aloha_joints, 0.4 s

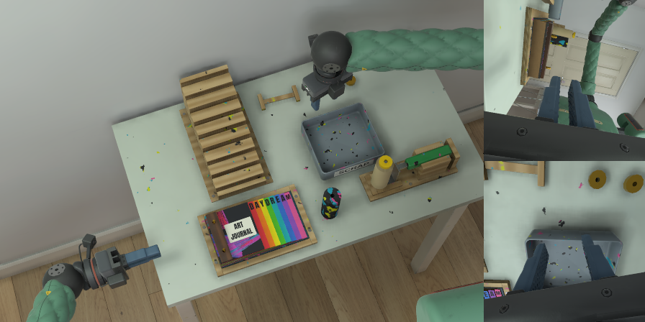R joints 88 30 -93 100 -92 85 -126, 768 -22 97, 0 1 -100, 28 -96 -1, 44. L joints 88 90 -119 108 1 70 -32, 531 460 83, 3 -100 0, 0 0 100, 12. Torso joints 614. Base. Camera -30 371 1708, 40 -9 -91, -30 -95 -4
[1.530, 1.570, -2.078, 1.884, 0.015, 1.225, -0.565, 0.11, 1.541, 0.529, -1.629, 1.751, -1.611, 1.492, -2.203, 0.40, 0.614, 0.000, 0.000, 0.000]

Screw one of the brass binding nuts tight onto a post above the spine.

[1.529, 1.569, -2.079, 1.882, 0.016, 1.227, -0.568, 0.11, 1.533, 0.596, -1.645, 1.665, -1.617, 1.467, -2.415, 0.40, 0.614, 0.000, 0.000, 0.000]
